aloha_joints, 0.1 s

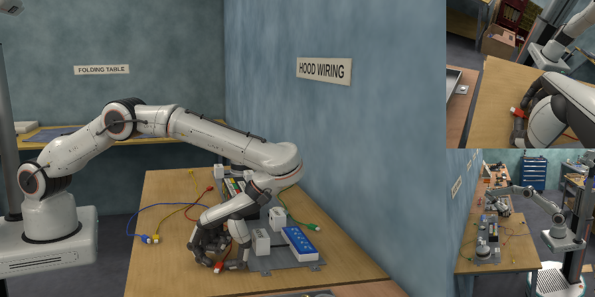R joints 39 52 55 -64 142 124, 470 -412 -7, -9 -11 -99, -81 58 1, 12, tips 24 43 154, 24 91 156, 9 62 105, -14 57 94, -30 55 85. Torso joints 411. Base. Camera 251 -1172 483, 29 93 -24, 95 -30 -2
[0.677, 0.915, 0.955, -1.123, 2.477, 2.160, 0.09, 0.024, 0.043, 0.154, 0.024, 0.091, 0.156, 0.009, 0.062, 0.105, -0.014, 0.057, 0.094, -0.030, 0.055, 0.085, 0.411, 0.000, 0.000, 0.000]

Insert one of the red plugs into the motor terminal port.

[0.678, 0.915, 0.955, -1.122, 2.476, 2.161, 0.05, 0.024, 0.046, 0.154, 0.025, 0.086, 0.156, 0.009, 0.062, 0.105, -0.014, 0.057, 0.093, -0.030, 0.055, 0.084, 0.411, 0.000, 0.000, 0.000]
